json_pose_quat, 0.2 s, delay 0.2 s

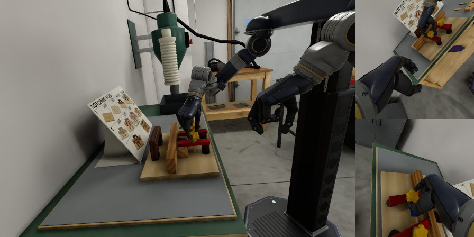R 522 -58 118, 0 0 -100, 86 52 0, 20, tips 15 23 124, 15 71 125, 6 45 63, -10 41 57, -22 41 51. L 423 220 216, 0 0 -100, -77 64 0, 38, tips 15 -20 124, 24 -73 125, 7 -73 125, -10 -40 66, -21 -39 60. Base. Camera 775 545 417, -30 -90 -33, -93 35 -11
{"right": {"position": [0.522, -0.058, 0.118], "rotation": [0.001, -0.491, -0.871, 0.000], "gripper": 0.020, "thumb": [0.015, 0.023, 0.124], "index": [0.015, 0.071, 0.125], "middle": [0.006, 0.045, 0.063], "ring": [-0.010, 0.041, 0.057], "little": [-0.022, 0.041, 0.051]}, "left": {"position": [0.423, 0.220, 0.216], "rotation": [0.002, -0.422, 0.907, 0.000], "gripper": 0.038, "thumb": [0.015, -0.020, 0.124], "index": [0.024, -0.073, 0.125], "middle": [0.007, -0.073, 0.125], "ring": [-0.010, -0.040, 0.066], "little": [-0.021, -0.039, 0.060]}, "base": [0.000, 0.000, 0.000]}

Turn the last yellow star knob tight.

{"right": {"position": [0.523, -0.058, 0.118], "rotation": [0.001, -0.819, -0.574, 0.002], "gripper": 0.005, "thumb": [0.016, 0.032, 0.122], "index": [0.016, 0.061, 0.123], "ring": [-0.010, 0.043, 0.056]}, "left": {"gripper": 0.039, "little": [-0.021, -0.039, 0.059]}}
